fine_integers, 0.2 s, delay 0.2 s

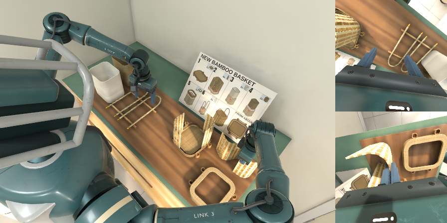R 539 -306 141, -1 0 -100, -100 -8 1, 3. L 441 173 207, -1 -2 -100, -29 96 -1, 78. Base. Camera 73 -358 901, 43 45 -78, 72 -70 0
53882,-30642,14130,23003,-21315,-67,306,44112,17264,20693,4516,-31011,226,7833,0,0,0

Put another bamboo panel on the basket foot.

53900,-30613,17472,23008,-21319,-58,4,43813,28583,21269,-5740,-30782,239,7833,-22,5,0
